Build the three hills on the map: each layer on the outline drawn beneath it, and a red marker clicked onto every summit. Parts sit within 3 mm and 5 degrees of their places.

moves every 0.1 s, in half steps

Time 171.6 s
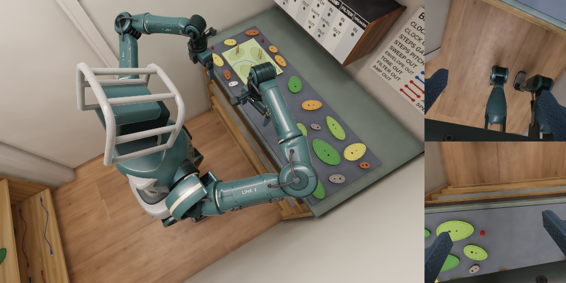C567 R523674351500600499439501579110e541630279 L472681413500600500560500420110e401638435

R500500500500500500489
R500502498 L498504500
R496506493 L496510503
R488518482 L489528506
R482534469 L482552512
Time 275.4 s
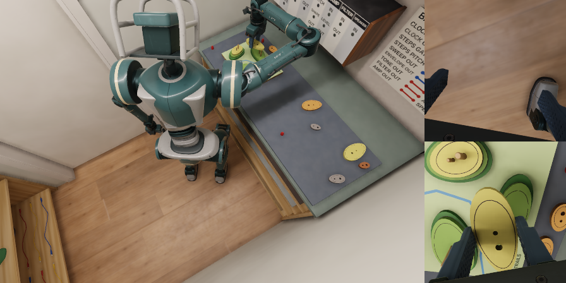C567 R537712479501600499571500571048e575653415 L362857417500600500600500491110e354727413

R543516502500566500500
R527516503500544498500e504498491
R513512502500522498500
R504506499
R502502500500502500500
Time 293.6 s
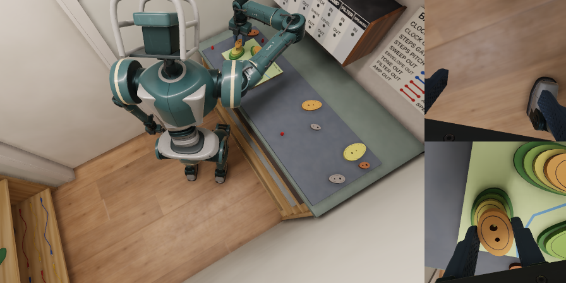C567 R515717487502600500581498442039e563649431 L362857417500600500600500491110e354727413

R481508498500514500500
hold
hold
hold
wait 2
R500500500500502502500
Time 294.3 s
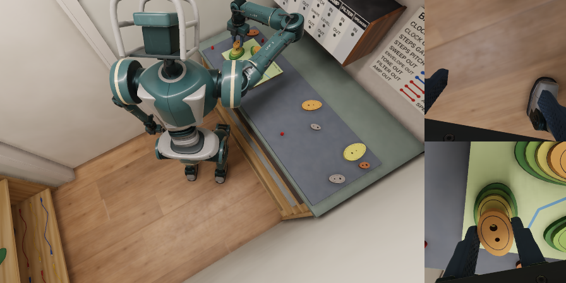C567 R514718487501600500579499439039e562649432 L362857417500600500600500491110e354727413

R500502500
R500506500
R500508500
R500508500
R500506500
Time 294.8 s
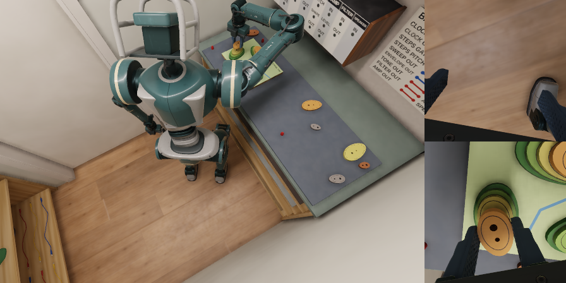C567 R514719487501600500579499438039e563650432 L362857417500600500600500491110e354727413

R500508500
R500510500
R500510500
R500510500
R500510500
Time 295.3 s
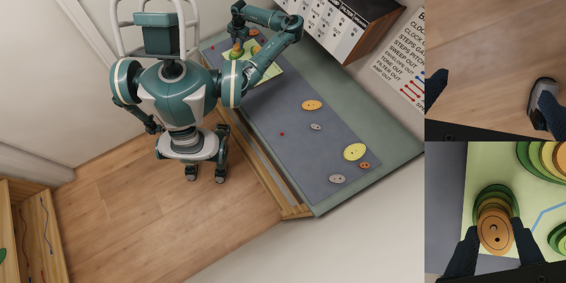C567 R514722487501600500579499438039e563651432 L362857417500600500600500491110e354727413

R500510500
R500508500
R500508500
R500510500
R500510500
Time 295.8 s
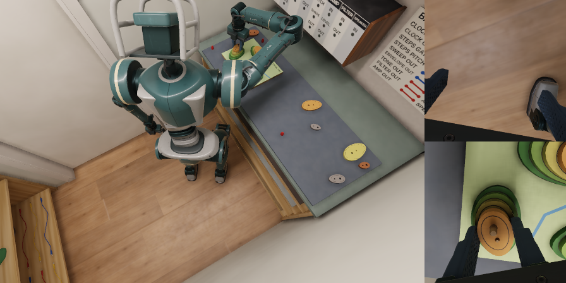C567 R514725487501600500579499438039e563652432 L362857417500600500600500491110e354727413

R500510502
R500508502
R500506500
hold
hold
hold
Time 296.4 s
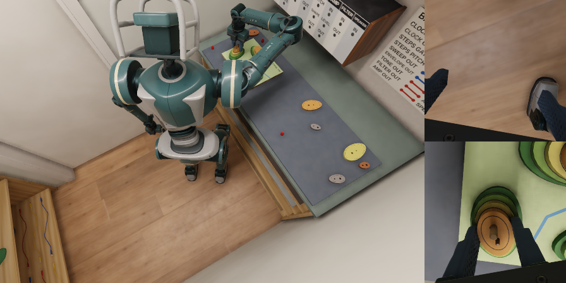C567 R514726487501600500579499438039e562653433 L362857417500600500600500491110e354727413

R502500500500500500510
R502500500500500500509
R500500500
hold
R500498500
R500494500
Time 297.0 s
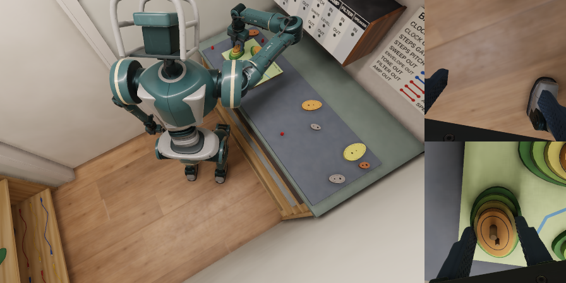C567 R514726487501600500579499438048e563653433 L362857417500600500600500491110e354727413

R500484498500498500500
R497472495500494500500
R490466480500486500500
R481468457500472500500e509478484
R473482434500456500500
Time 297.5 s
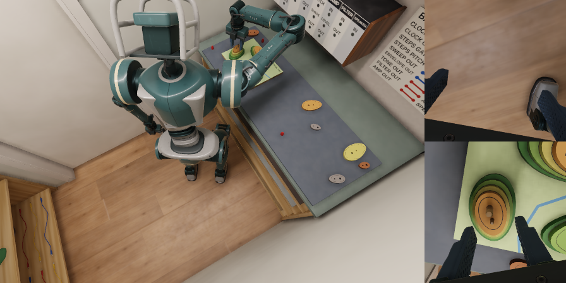C567 R512719482501600500585499448048e564650430 L362857417500600500600500491110e354727413

R466500419500446500500
R462516410500440500500
R461524408500438500500
R462524414498442500500
R469520427498452500500e496502503
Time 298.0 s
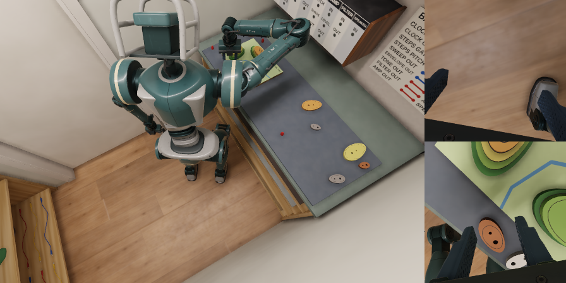C567 R501722458500600500600500500048e568651426 L362857417500600500600500491110e354727413

R477516447498466500500
R488510472498480500500
R496504489
R499502496500498500500
hold
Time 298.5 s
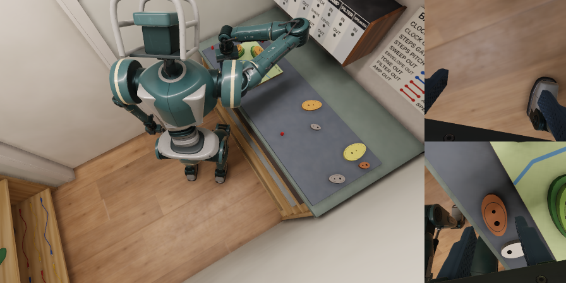C567 R498725451500600500598500518048e567651427 L362857417500600500600500491110e354727413

R500500500
hold
R500502500
R500506500
R500518500
R500534500
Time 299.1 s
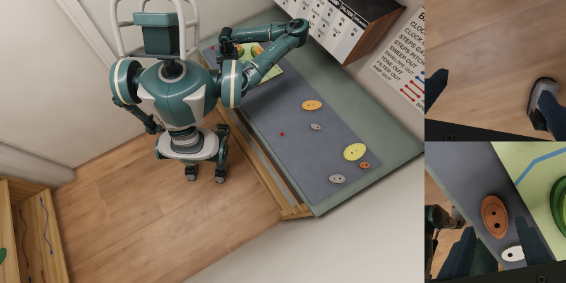C567 R498728450500600500598500518048e567652427 L362857417500600500600500491110e354727413

R500544500
R498546500
R500538500
R500522500
R500510500
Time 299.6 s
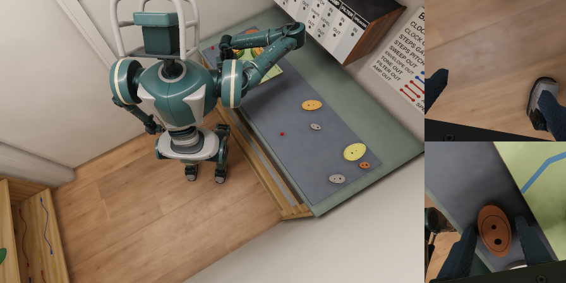C567 R498737450500600500598500518048e566657430 L362857417500600500600500491110e354727413

hold
hold
R500500500500500500475
hold
hold
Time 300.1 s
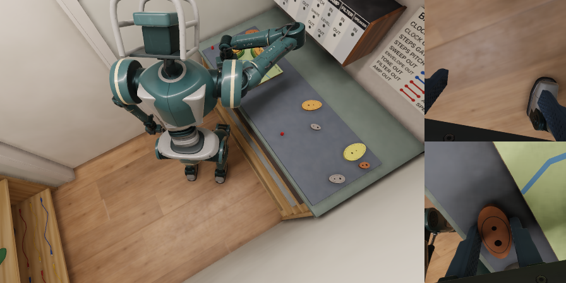C567 R498737450500600500598500518035e566657430 L362857417500600500600500491110e354727413

hold
hold
hold
R500496500
R500488500
R505472503
